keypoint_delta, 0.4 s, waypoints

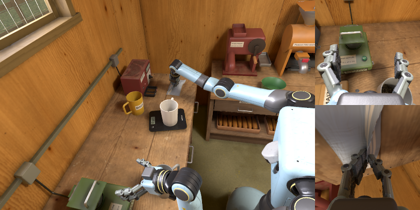R 37 820 1126, -7 90 44, -92 -23 32, 3. L -160 605 313, -82 46 36, 39 -1 92, 104. Camera 1704, -7 67 74, 99 10 0

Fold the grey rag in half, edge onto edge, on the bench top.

R501503503489497506497498503 L500500500
